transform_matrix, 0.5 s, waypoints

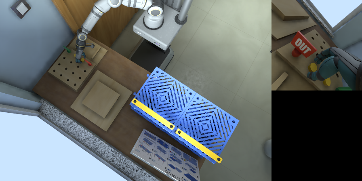R 560 -299 41, 0 0 -100, 100 0 0, 37, tips 12 15 105, 17 64 105, 4 64 105. Base. Camera 760 329 1264, -18 -13 -98, -56 83 -1
matrix: 0.000 1.000 -0.005 0.560 1.000 0.000 0.004 -0.299 0.004 -0.005 -1.000 0.041; gripper: 0.037; thumb: 0.012 0.015 0.105; index: 0.017 0.064 0.105; middle: 0.004 0.064 0.105
base: 0.000 0.000 0.000

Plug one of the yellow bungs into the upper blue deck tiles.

matrix: 0.000 1.000 -0.004 0.561 1.000 0.000 0.003 -0.299 0.003 -0.004 -1.000 0.032; gripper: 0.002; thumb: 0.017 0.056 0.089; index: 0.016 0.034 0.096; middle: 0.004 0.045 0.101
